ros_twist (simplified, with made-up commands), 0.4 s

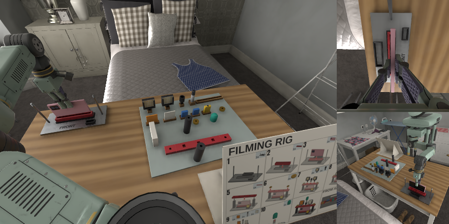R 774 332 115, 0 -1 -100, -100 -3 0, 8. Base. Head -12 46. Camera 235 -16 531, 68 -14 -72, -20 -98 0

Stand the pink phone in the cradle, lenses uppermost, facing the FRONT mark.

twist: {linear: {x: 0.004, y: 0.008, z: -0.007}, angular: {x: 0.00, y: 0.00, z: 0.00}}
gripper: {position: 0.000}
cmd_vel: {linear: {x: 0.000, y: 0.000}, angular: {z: 0.000}}
head: {pan: 0.00, tilt: 0.00}
